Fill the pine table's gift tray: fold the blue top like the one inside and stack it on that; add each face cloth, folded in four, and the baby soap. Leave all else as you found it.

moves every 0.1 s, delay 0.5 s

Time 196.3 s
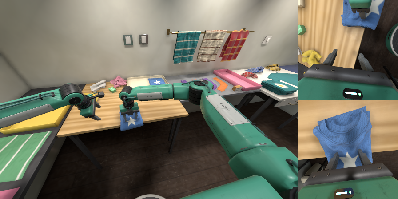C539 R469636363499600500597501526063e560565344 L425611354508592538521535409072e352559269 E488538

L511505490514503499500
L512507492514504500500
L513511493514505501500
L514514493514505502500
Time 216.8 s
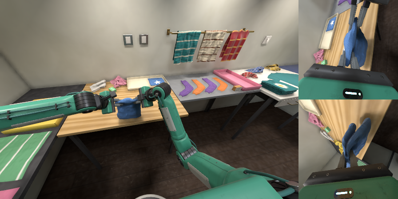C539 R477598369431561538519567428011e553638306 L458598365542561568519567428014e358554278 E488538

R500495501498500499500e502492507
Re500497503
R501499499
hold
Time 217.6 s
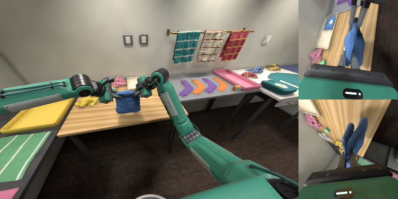C539 R476589374433567531521558421011e557625320 L457589369543567560521557421014e360546280 E488538

hold
Re516492506
R500499499e535483513
Re543476516
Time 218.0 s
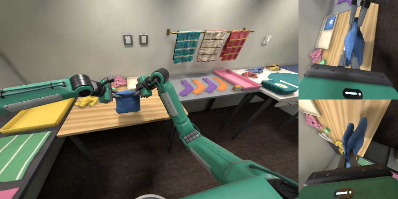C539 R476589374433567531521558421011e557625320 L457589369543567560521557421014e360546280 E488538

Re543472516
Re541469515
R501499498e538466513
Re535462512
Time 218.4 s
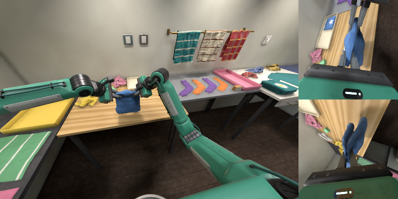C539 R476589374433567531521557421011e560624321 L457589369543567560521557421014e360546280 E488538

Re532461510
R501500499e527460509
Re525460507
Re521459506
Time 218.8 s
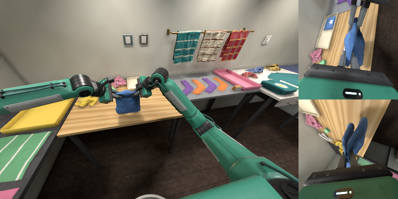C539 R476589374433567531521557421011e578612328 L457589369543567560521557421014e360546280 E488538

Re517458505
Re514458504
Re513459502
Re509460501
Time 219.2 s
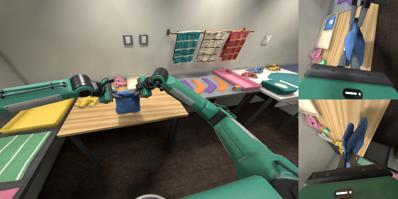C539 R476589374433567531521557421011e592595332 L457589369543567560521557421014e360546280 E488538

R501499498e507463500
Re503479500
R501499499 Le501498501
hold
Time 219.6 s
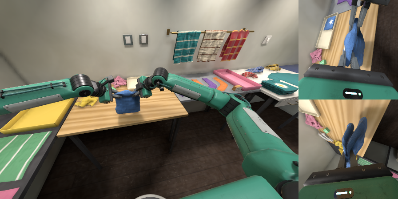C539 R476589374433567531521558421011e600577334 L457589369543567560521557421014e360546280 E488538

hold
hold
hold
hold
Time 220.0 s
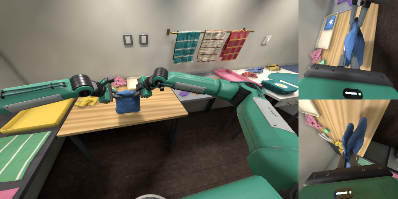C539 R476589374433567531521558421011e603562334 L457589369543567560521557421014e360546280 E488538

hold
hold
hold
hold
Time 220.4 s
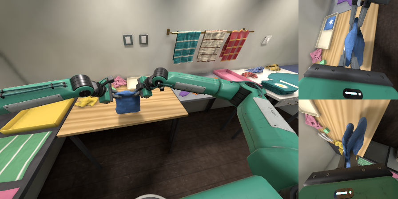C539 R476589374433567531521557421011e603562334 L457589369543567560521557421014e360545280 E488538

hold
hold
hold
hold
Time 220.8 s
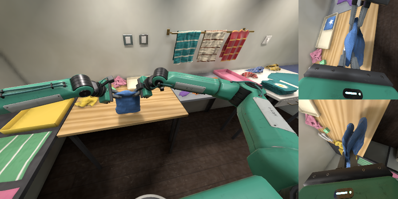C539 R476589374433567531521557421011e603562334 L457589369543567560521557421014e360545280 E488538

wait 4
B501499500
B505495500
B512488500
B520481500
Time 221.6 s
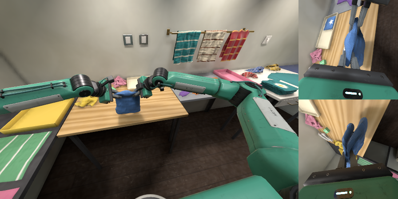C539 R476589374433567531521557421011e603562334 L457589369543567560521557421014e360545280 E488538

B527475499
B532469499
B537464500
B541460500
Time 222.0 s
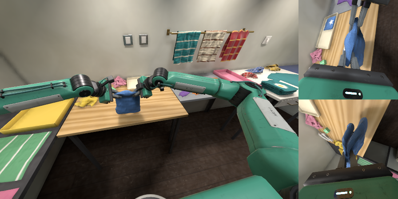C539 R476589374433567531521558421011e604562335 L457589369543567560521558421014e360545281 E488538

B545456499
B547454499
B549453499
B549453499
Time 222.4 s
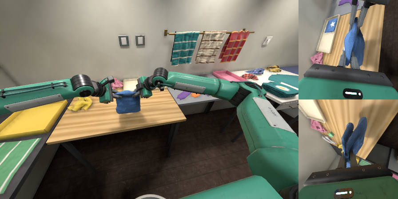C539 R476589374433567531521557421011e605562337 L457589370543567560521557421014e362545283 E488538

B548454499
B545456499
B542459499
B539462500
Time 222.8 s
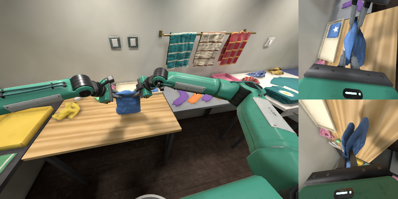C539 R476589374433567531521557421011e603562334 L457589370543567560521557421014e360545280 E488538

B534467500
B528473500
B521480499
L498498497500500499500 B514486499
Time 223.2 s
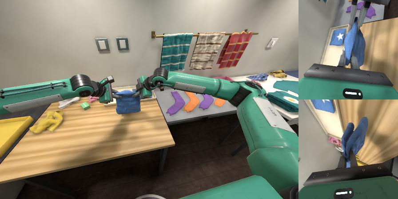C539 R476589374433567531521557421011e603562333 L457589369543567560521557421014e360545279 E488538

L498498497 B507493500
hold
hold
hold
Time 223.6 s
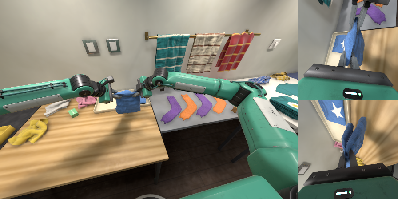C539 R476589373432567531521557421011e603562333 L457589369543567560521557421014e359545279 E488538

hold
hold
L501499499
hold
